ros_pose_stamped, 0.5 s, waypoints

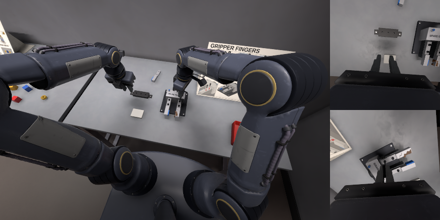R 461 29 124, 0 1 -100, -94 33 0, 4. L 403 290 165, 21 0 -98, 1 -100 0, 23. Base. Head 13 58. Camera 39 17 644, 51 12 -85, 23 -97 0
right_pose: {position: {x: 0.4612, y: 0.0292, z: 0.1245}, orientation: {x: -0.579, y: 0.815, z: 0.002, w: 0.002}}
right_gripper: {position: 0.0044}
left_pose: {position: {x: 0.4034, y: 0.2903, z: 0.1653}, orientation: {x: 0.995, y: 0.008, z: 0.104, w: 0.001}}
left_gripper: {position: 0.0234}
base: {forward: 0.0000, left: 0.0000, turn_left: 0.000}
head: {pan: 0.229, tilt: 1.019}

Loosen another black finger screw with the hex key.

right_pose: {position: {x: 0.4608, y: 0.0291, z: 0.1168}, orientation: {x: -0.510, y: 0.860, z: 0.002, w: 0.001}}
right_gripper: {position: 0.0000}
left_pose: {position: {x: 0.4033, y: 0.2904, z: 0.1653}, orientation: {x: 0.994, y: 0.007, z: 0.105, w: 0.001}}
base: {forward: 0.0000, left: -0.0001, turn_left: 0.000}
